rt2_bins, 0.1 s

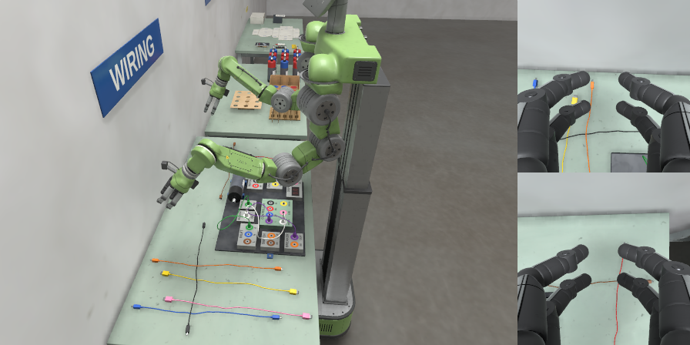R 566 -339 1101, 41 0 -91, -1 -100 0, 30, tips 18 -23 147, 18 23 146, -18 23 147, -18 -23 147. L 590 352 1099, 63 0 -77, 1 -100 0, 29, tips 18 23 147, 18 -23 147, -18 -23 147, -18 23 147. Base. Camera 188 1299 1925, 7 -80 -59, -100 -8 0

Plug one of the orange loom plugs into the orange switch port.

0 128 128 128 128 128 128 194 128 128 128 128 128 128 128 128 128 128 128 128 133 132 115 129 117 129 195 128 128 128 128 128 128 128 128 128 128 128 128 128 128 128
